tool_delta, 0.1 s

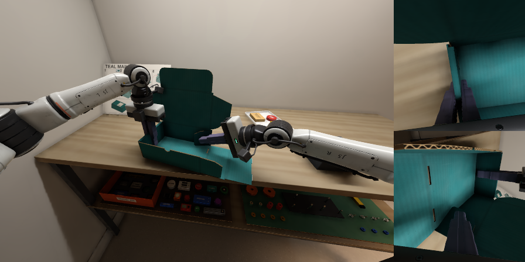R 25 317 413, -72 47 51, -38 -88 27, 0. L -181 339 426, 0 100 0, 95 0 -32, 9. Base. Head 10 34. Camera 364, 0 55 83, 100 0 0

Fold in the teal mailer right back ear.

R497501503500500500502 L500501503500500500491 B500500500
